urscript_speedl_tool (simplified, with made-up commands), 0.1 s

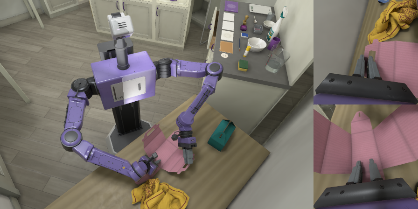R 28 1076 410, 47 70 53, 75 0 -66, 24. L 191 969 366, 10 53 -84, -49 76 42, 13. Base. Camera 1916, 2 80 60, 100 -3 0

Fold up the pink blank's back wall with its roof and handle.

right: speedl(in_tool([0.000, 0.000, 0.000, 0.00, 0.00, 0.00]), a=5)
right: rq_move(190)
left: speedl(in_tool([-0.048, 0.029, 0.034, -0.55, 0.00, -0.38]), a=5)
left: rq_move(112)
set_base([0.000, 0.000, 0.00])
